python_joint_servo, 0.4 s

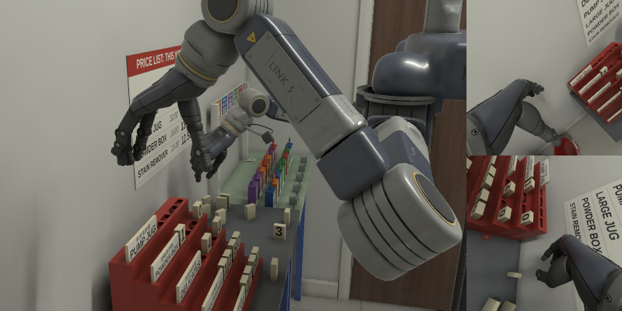R joints 37 62 -72 93 56 -64 -28, 568 -81 193, 38 -14 -91, 38 93 1, 11, tips 15 28 124, 15 65 126, 6 44 72, -10 41 65, -22 40 58. L joints 92 88 -44 104 92 -99 11, 373 418 411, 0 0 -100, -100 0 0, 96, tips 15 12 123, 21 -106 124, 4 -106 125, -13 -107 122, -28 -104 102. Torso joints 634. Base. Camera 44 961 610, 37 -88 -30, -92 -39 0
right.servo_j([0.644, 1.086, -1.259, 1.627, 0.976, -1.115, -0.487])
right.gripper.move(0.011)
right.move_thumb(0.015, 0.028, 0.124)
right.move_index(0.015, 0.065, 0.126)
right.move_middle(0.006, 0.044, 0.072)
right.move_ring(-0.010, 0.041, 0.065)
right.move_little(-0.022, 0.040, 0.058)
left.servo_j([1.610, 1.542, -0.773, 1.809, 1.609, -1.720, 0.195])
left.gripper.move(0.096)
left.move_thumb(0.015, 0.012, 0.123)
left.move_index(0.021, -0.106, 0.124)
left.move_middle(0.004, -0.106, 0.125)
left.move_ring(-0.013, -0.107, 0.122)
left.move_little(-0.028, -0.104, 0.102)
torso.move(0.634)
base.move(0.000, 0.000, 0.000)

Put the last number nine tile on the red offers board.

right.servo_j([0.628, 1.034, -1.229, 1.254, 1.336, -0.989, -1.267])
right.gripper.move(0.010)
right.move_index(0.015, 0.064, 0.126)
right.move_middle(0.006, 0.044, 0.074)
right.move_ring(-0.010, 0.040, 0.066)
right.move_little(-0.021, 0.039, 0.059)
left.servo_j([1.611, 1.542, -0.771, 1.810, 1.610, -1.721, 0.194])
